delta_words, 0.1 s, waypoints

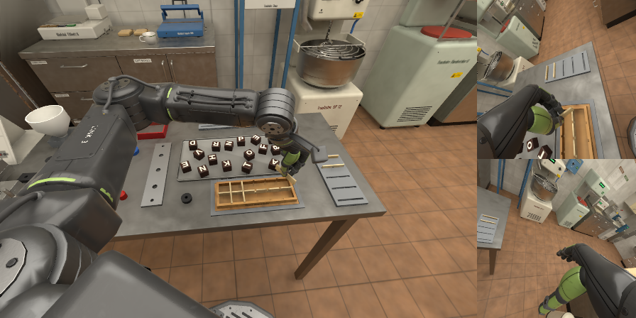R 532 140 66, 0 100 0, 45 0 89, 96, tips 15 -12 123, 21 106 124, 4 106 125, -13 107 122, -28 104 102. L 129 406 339, -15 99 -4, -82 -15 -55, 0, tips 15 -39 124, 24 -54 125, 6 -53 125, -10 -42 56, -22 -42 51. Base. Head 27 47. Camera 489, 0 73 69, 100 0 0

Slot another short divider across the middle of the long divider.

R right 0 tipaway 0 L left 45 down 9 near 9 tipnear 1 cw 16 tipleft 3t501489496i499505498m500507497r500501501l500500500 B500500500 E499500
